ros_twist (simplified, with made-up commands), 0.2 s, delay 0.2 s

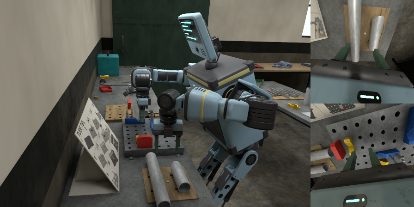R 474 -8 157, 0 1 -100, -10 -99 -1, 38. L 454 353 170, -1 0 -100, -96 27 1, 69. Base. Camera 742 1140 649, -27 -91 -33, -96 27 4

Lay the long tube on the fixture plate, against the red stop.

right_twist: {linear: {x: -0.014, y: -0.232, z: 0.012}, angular: {x: 0.00, y: 0.02, z: 0.04}}
right_gripper: {position: 0.038}
left_twist: {linear: {x: 0.039, y: -0.077, z: -0.084}, angular: {x: 0.02, y: 0.02, z: 0.24}}
left_gripper: {position: 0.069}
cmd_vel: {linear: {x: 0.000, y: 0.000}, angular: {z: 0.00}}
